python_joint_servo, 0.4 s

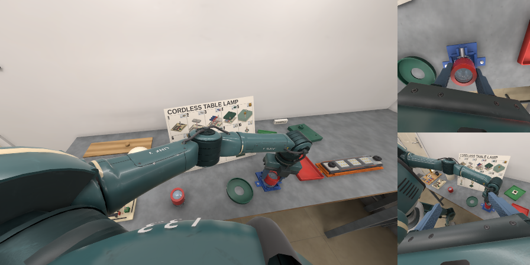R joints -24 69 60 134 -45 76 -35, 288 -244 396, 28 84 -47, 96 -29 6, 110. L joints 70 -18 -85 40 -111 83 71, 493 -128 47, 0 0 -100, 21 -98 0, 51. Torso joints 382. Base. Head 24 42. Camera 106 34 557, 68 30 -67, 41 -91 0
right.servo_j([-0.411, 1.201, 1.048, 2.331, -0.787, 1.326, -0.603])
right.gripper.move(0.110)
left.servo_j([1.219, -0.310, -1.475, 0.701, -1.938, 1.445, 1.232])
left.gripper.move(0.051)
torso.move(0.382)
base.move(0.000, 0.000, 0.000)
head.move(0.419, 0.733)

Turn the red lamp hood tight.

left.servo_j([1.246, -0.308, -1.538, 0.706, -1.874, 1.420, 0.331])
left.gripper.move(0.046)
